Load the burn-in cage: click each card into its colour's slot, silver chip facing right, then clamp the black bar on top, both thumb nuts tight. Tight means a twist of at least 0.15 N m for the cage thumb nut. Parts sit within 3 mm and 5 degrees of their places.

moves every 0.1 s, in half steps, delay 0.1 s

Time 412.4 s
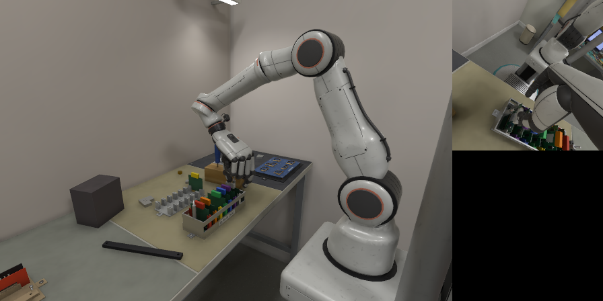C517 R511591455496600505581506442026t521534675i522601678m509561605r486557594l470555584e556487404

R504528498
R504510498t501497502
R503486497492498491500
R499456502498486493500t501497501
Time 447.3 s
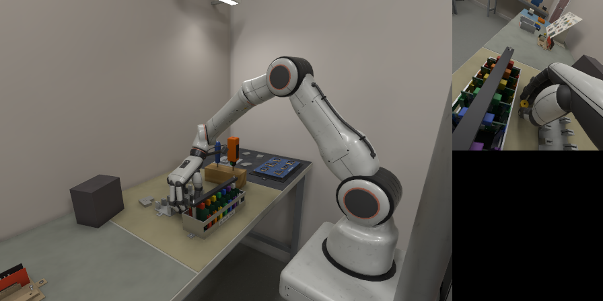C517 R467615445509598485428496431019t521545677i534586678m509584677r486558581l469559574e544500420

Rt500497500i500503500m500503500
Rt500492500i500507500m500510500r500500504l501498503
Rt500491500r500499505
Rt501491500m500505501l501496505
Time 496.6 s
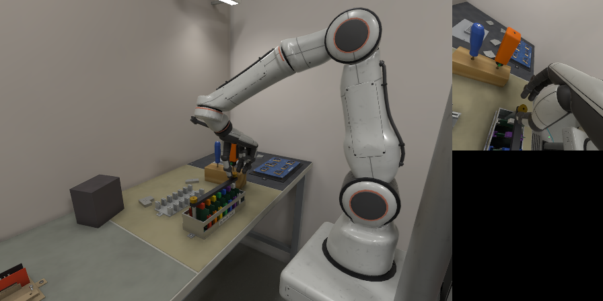C517 R511586468500600503576498565047t520528677i534595678m508598678r486559585l469556578e568480391

R533502532499504502500t501508499r500501505l500501504
R547502513t499513498m500499500r500500503l501500502
R551502488500502500500t495513498l501500502
R539502465500502497500t491509499r500499502
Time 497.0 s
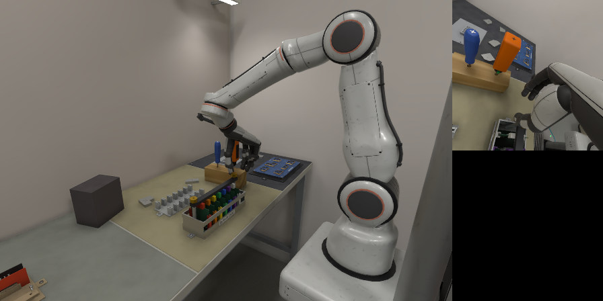C517 R516586474498600501577501564041t529535676i534596678m509598678r486558592l470556583e572480390

R517500454501502498500t493503500l500500501
R490500458t499499501
R474502468498502499500t502496501
R462502489t502496501
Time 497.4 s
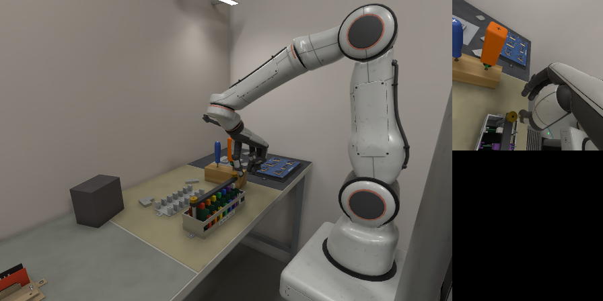C517 R518586465499600502578500562037t519539676i534596678m509597678r486557594l470556584e573479387

R460502508497504500500
R473500530t503498501
R490500544500504500500t506501501
R514500543t507505500
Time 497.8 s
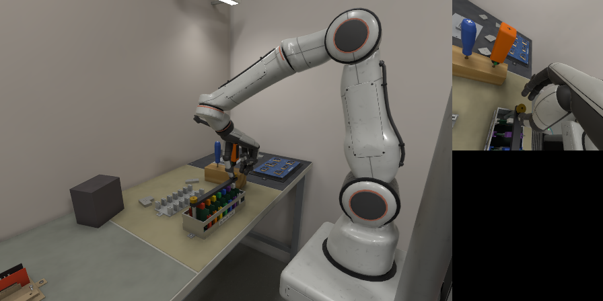C517 R511587468499600501579500561047t517529677i534596678m509597678r486557594l470556584e567481392

R535502534500502500500t505510499
R548500511500504500500t501513498
R549500488t496512498
R535500467502502501500t493508499
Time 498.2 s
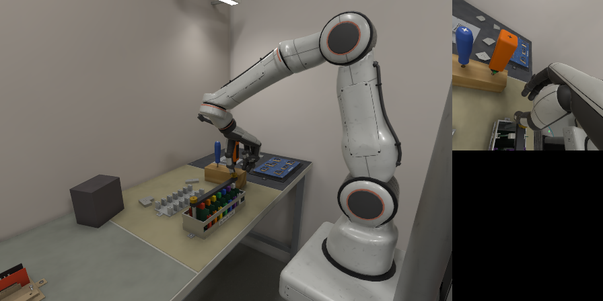C517 R517587473499600501581500558039t529537677i534597678m509597678r486557594l470556584e570480391

R516498456502502501500t494502500
R490498458t498497500
R470500470498502499500t499495501
R459500493498504499500
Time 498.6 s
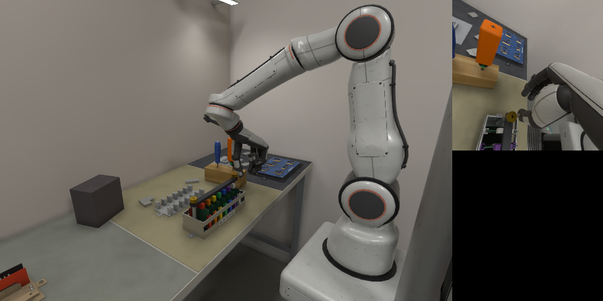C517 R518587464498600502582500557037t521539676i534597678m509597678r486557594l470556584e572479388

R462500515t500497500
R475500534499504502500
R493500543499504502500t506500500
R517500542t507505500
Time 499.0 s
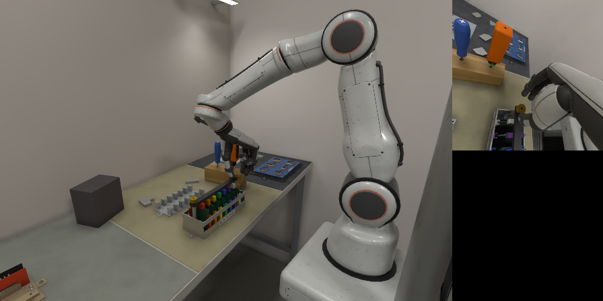C517 R511587467499600501584500555047t517529677i534597678m509597678r486557594l470556584e566481392

R536500532500502500500t506510499
R549500509500504500500t501513499
R548502485t496512498
R534500465501502498500t493507499
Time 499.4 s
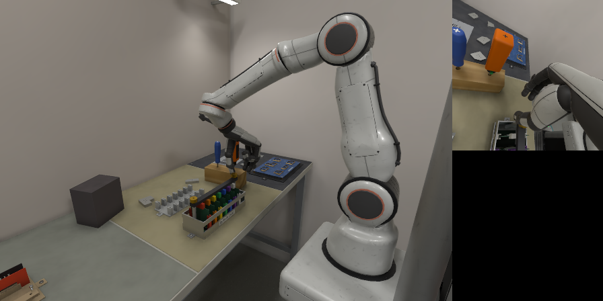C517 R518587472499600500585501553039t529537677i534597678m509597678r486557594l470556584e569480391

R510498456503502500500t494502499
R486500460500502500500t497497501
R470500473498504499500t499495501
R463500495
